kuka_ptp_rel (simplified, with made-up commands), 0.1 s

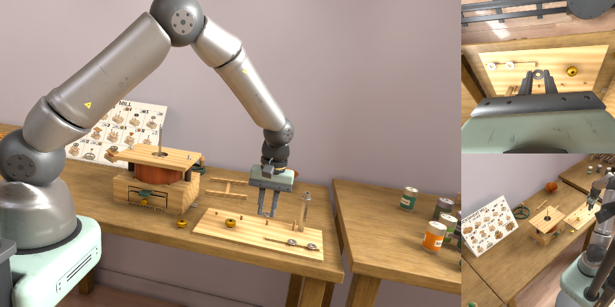R joints 67 37 15 99 -12 46 -46, 338 -448 98, 1 0 -100, 1 100 0, 23. Torso joints 517. Base. Camera -475 -470 499, 94 16 -30, 20 -98 10

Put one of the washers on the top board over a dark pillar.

PTP_REL {A1 -0.94, A2 -2.66, A3 0.33, A4 3.56, A5 0.44, A6 -0.94, A7 1.40}
GRIP(0.0)
